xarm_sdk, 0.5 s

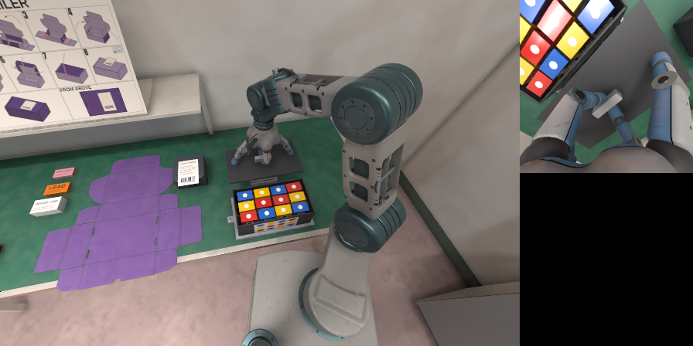R 480 214 145, 1 1 -100, 95 32 1, 10, tips 0 -13 157, 103 0 153, 0 16 157, -103 0 153. Base. Head 6 56. Camera 11 171 741, 56 6 -83, 11 -99 0
arm.set_servo_cartesian([480.5, 213.8, 145.5, 179.4, -0.1, 108.7])
arm.set_gripper_position(53)
arm.move_thumb(0.0, -12.8, 156.9)
arm.move_index(103.0, 0.0, 153.2)
arm.move_middle(0.0, 16.1, 157.2)
arm.move_ring(-103.2, 0.0, 153.0)
base.move(0.0, 0.0, 0.0)
head.move(6.5, 55.9)

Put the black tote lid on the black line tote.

arm.set_servo_cartesian([369.2, 177.1, 145.6, 180.2, 0.1, 107.6])
arm.set_gripper_position(0)
arm.move_thumb(0.0, 2.2, 148.8)
arm.move_index(98.0, 0.0, 155.2)
arm.move_middle(0.0, -6.4, 143.9)
arm.move_ring(-97.2, 0.0, 156.0)
base.move(0.0, 0.1, 0.0)
